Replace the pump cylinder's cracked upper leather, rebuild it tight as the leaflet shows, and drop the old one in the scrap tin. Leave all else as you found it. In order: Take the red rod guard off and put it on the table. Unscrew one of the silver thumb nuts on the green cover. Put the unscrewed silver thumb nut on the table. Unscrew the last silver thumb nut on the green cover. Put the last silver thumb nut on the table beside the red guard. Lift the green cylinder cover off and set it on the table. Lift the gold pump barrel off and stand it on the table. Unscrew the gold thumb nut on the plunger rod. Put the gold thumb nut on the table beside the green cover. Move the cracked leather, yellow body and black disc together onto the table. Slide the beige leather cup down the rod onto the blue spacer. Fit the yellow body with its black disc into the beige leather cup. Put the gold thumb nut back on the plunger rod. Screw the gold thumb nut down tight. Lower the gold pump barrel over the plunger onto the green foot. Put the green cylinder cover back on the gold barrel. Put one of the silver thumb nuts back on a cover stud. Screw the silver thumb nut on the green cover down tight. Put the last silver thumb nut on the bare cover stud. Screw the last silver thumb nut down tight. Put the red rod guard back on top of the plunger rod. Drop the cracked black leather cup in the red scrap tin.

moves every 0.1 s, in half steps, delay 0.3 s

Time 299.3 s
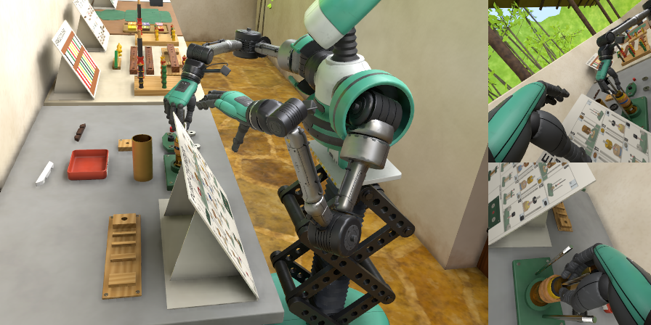C527 R466640569500600501469501405014t515532624i523561625m506561626r490540566l478539559e510600666 L496605496460580546553560440096t515512623i521394624m504394625r487393622l472396602e564654468

R500514500499516499500
R501510501501566499500m500501501e525486532
R500510503501594499500e531478537
R501510501501600499500m500502502
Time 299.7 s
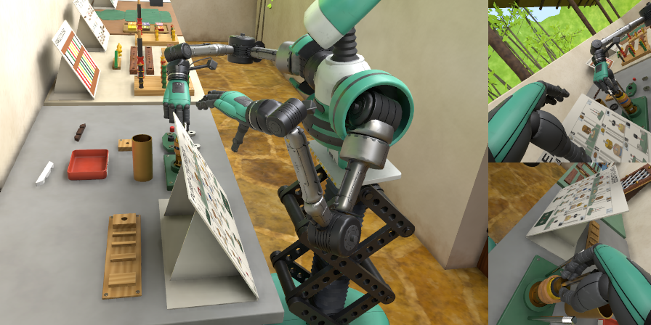C527 R466641568500600499511499401013t515532624i523561625m506560624r490540566l478539559e507602662 L496605496460580546553560440096t515512623i521394624m504394625r487393622l472396602e564654468

R501512501501600499500
R501512501501600499500
R501512501500600497500m500502503
R501512501500604497500t500500501e462494453
